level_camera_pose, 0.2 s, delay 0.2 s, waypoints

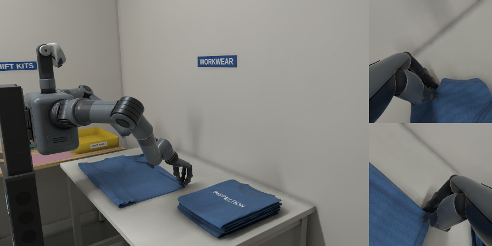R -24 572 1378, 4 100 2, 83 -4 56, 0, tips 16 36 124, 24 50 125, 6 53 126, -13 48 121. L -216 562 1826, 3 100 1, -82 3 -58, 0, tips 16 -38 124, 24 -52 125, 6 -51 125, -13 -48 121. Base. Camera 1405, -1 20 98, 100 3 0
R494643594504600502583496556000t500500500i500500500m500500500r500500500 L446640707503600501418503442000t500500500i500500500m500500500r500500500 B500500500

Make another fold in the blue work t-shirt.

R507642604510599506582489556000t505533485i498481491m500489495r500501500 L458635715509599506419511443000t505466484i498520491m500511494r499500500
